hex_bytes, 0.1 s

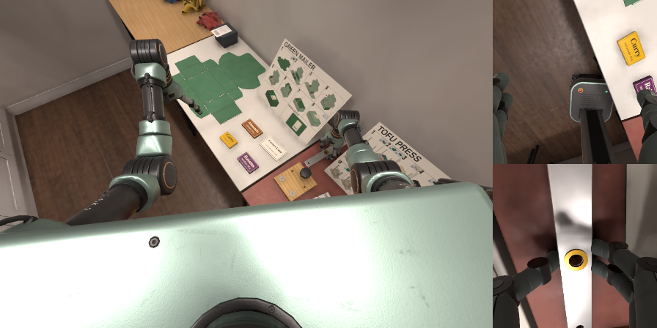R 390 814 411, 5 99 -9, 51 -11 -85, 27, tips 0 -22 144, 12 22 146, -12 23 146. L -252 567 451, 0 100 0, 99 0 11, 126, tips 0 75 145, 12 -74 147, -12 -74 147. Base. Camera 832, 0 92 39, 100 0 0

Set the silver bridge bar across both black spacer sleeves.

8027F67D2800800800E60800800800800800800800800800800800800800800800000800800800800800800800800800800800800
